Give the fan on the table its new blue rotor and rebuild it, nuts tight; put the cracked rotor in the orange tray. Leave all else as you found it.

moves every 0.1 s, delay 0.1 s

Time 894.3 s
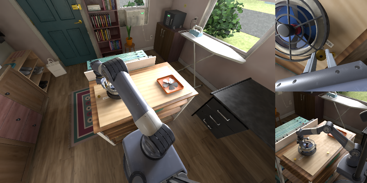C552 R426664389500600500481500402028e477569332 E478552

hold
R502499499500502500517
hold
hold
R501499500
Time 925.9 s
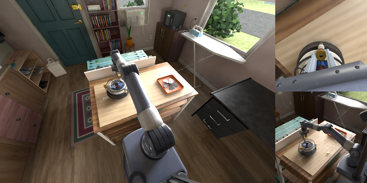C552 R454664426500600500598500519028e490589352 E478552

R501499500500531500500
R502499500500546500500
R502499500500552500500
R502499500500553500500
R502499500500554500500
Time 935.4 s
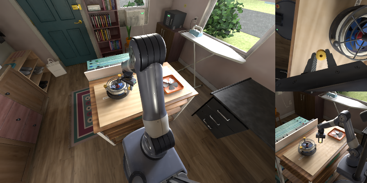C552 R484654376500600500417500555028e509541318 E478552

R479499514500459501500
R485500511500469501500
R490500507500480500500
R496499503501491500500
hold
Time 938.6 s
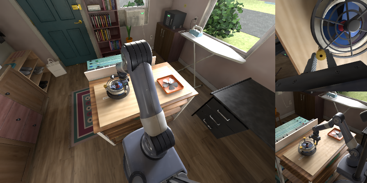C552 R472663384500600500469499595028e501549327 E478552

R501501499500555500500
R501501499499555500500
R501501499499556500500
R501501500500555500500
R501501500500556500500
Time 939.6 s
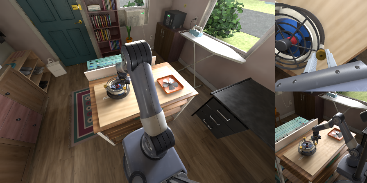C552 R472663384500600500598500482028e501549327 E478552

R501501500500556500500
R501501500500555500500
R501501500500556500500
R501501500500556500500
R501501500500556500500
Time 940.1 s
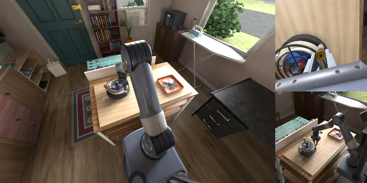C552 R472663384500600500536500407028e501549327 E478552

R501501500500556500500
R501501499500557500500
R501501499500555500500
R501501499500550500500
R501501499500530500500
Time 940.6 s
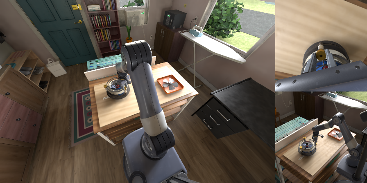C552 R472663384500600500439500421028e501549327 E478552

R501501499500512500500
hold
hold
R501501499500501500511
hold
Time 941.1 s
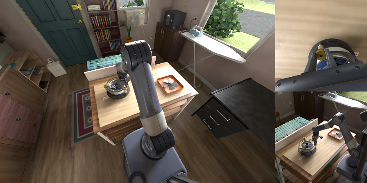C552 R472663384500600500426500433029e501549327 E478552

R501500500500500500500
hold
R501499500500496500500
R501500499500478500500
R500500499500459500500
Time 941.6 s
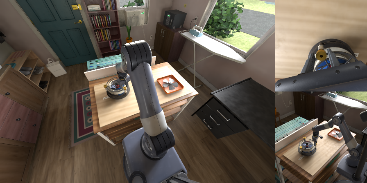C552 R472663384500600500430500429039e501549327 E478552

R500499499500448501500
R501499500500445501500
R501499500500445500500
R501499499500446500500
R501499499500445500500
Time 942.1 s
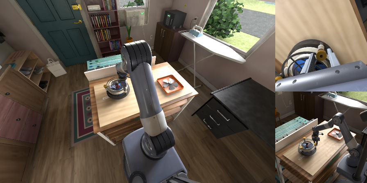C552 R472663384500600500520500402039e501549327 E478552

R501499499500445500500
R500499499500445500500
R501500499500445501500
R501500500500445501500
R501499500500446500500
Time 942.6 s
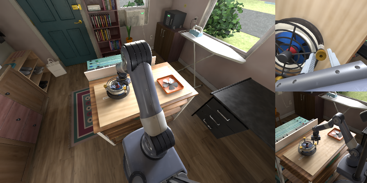C552 R472664384500600500594500466039e501549327 E478552

R501499499500444500500
R501499499500444500500
R501499499500445500500
R500499500500445500500
R500499500500445501500
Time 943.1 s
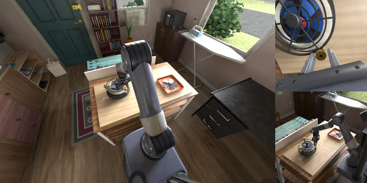C552 R472663384500600500576500565039e501549327 E478552

R501500499500445501500
R501500499501444500500
R501499499501445500500
R501499499500446500500
R501499499500445500500
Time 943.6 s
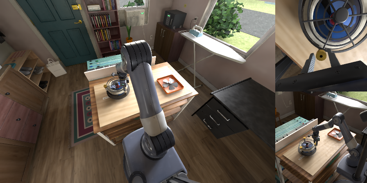C552 R472663384500600500484500599039e501549327 E478552

R501499500500445500500
R501499500500445500500
R501500499500445500500
R500500499500445501500
R500499499500447501500
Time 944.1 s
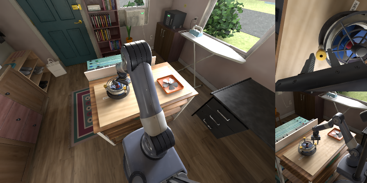C552 R472663384500600500407500536039e501549327 E478552

R501499500501451500500
R501499500501469500500
R501499499500489500500
hold
hold
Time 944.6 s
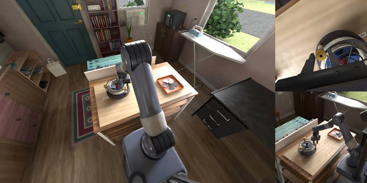C552 R472663384500600500402500479039e501549327 E478552

R501499500500501500492
hold
R501500499500500500492
R500500499500500500492
hold
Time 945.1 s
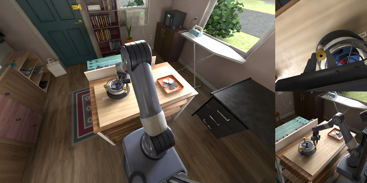C552 R472663384500600500402500480028e501549327 E478552

hold
R501500499500504500492
R501500499500522500500
R501500499500542500500
R501500499500551500500
R501500499500554500500
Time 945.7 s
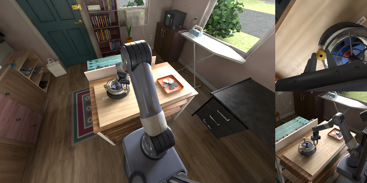C552 R472663384500600500402500522028e501549327 E478552

R501500499500554500500
R501500499500555500500
R501500499500554500500
R500500499500555500500
R500500499500555500500
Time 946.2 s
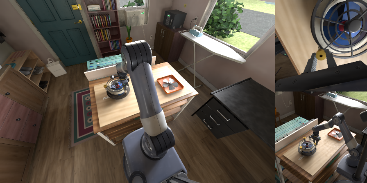C552 R472663384500600500469500595028e501549327 E478552

R500500499500555500500
R500500500500554500500
R500500500500554500500
R501500500500554500500
R501500500500554500500
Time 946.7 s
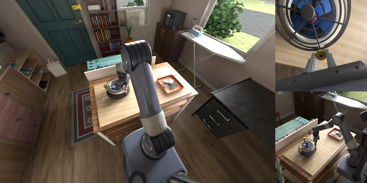C552 R472663384500600500565500576028e501549327 E478552

R501500500500556500500
R501500500500554500500
R501500500500555500500
R501500500500555500500
R501500500500555500500
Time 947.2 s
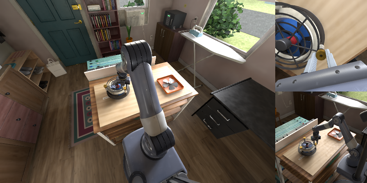C552 R472663384500600501598500482028e501549327 E478552

R501500500500555500500
R501500500500556500500
R501500500500555500500
R501500500500554500500
R501500500500556500500
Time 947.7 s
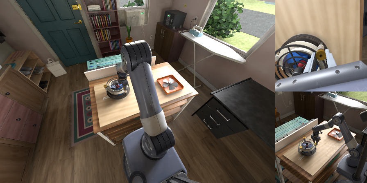C552 R472663384500600501535500406028e501549327 E478552

R501500500500556500500
R501500499500556500500
R501500499500554500500
R501500499500549500500
R501500499500530500500
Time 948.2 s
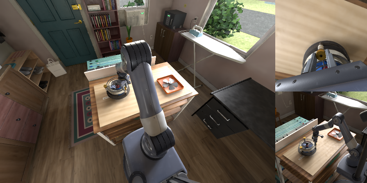C552 R472663384500600500438500421028e501549327 E478552

hold
hold
hold
R501500499500500500511
hold
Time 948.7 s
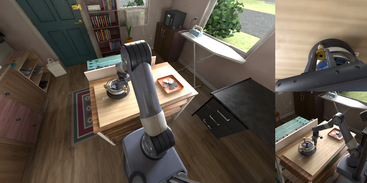C552 R472663384500600500425500433029e501549327 E478552

hold
hold
R501499500500488501500
R501499500500467501500
R501499499500452500500
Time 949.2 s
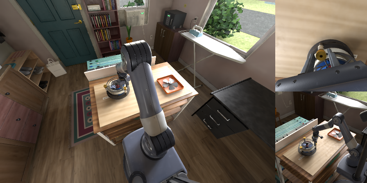C552 R472664384500600500435500424039e501549327 E478552

R500499499500446500500
R500499500500446500500
R501499500500445500500
R501499499500445501500
R501499499500444501500
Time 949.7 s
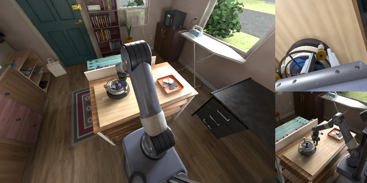C552 R472664384500600500530500405039e501549327 E478552

R501500499501446500500
R501500499501445500500
R501499499500444500500
R501499500500444500500
R501499500500445500500
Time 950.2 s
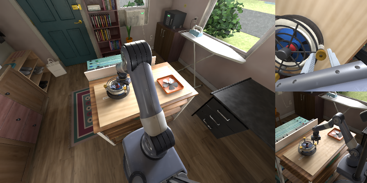C552 R472664384500600501597500477039e501549327 E478552

R501499499500445500500
R500500499500446500500
R500500499500444500500
R501499499500444500500
R501499499500445500500
